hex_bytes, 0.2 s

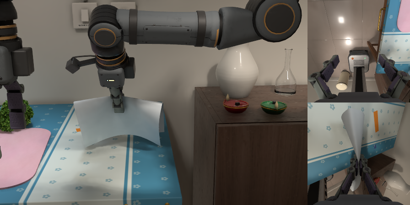R -86 263 882, 3 85 52, 5 -52 85, 1. L -218 212 527, 0 100 0, -4 0 100, 106. Camera 393, 0 28 96, 100 1 0

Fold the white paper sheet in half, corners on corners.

83A75D8C467D803803FFF800800800800800800000
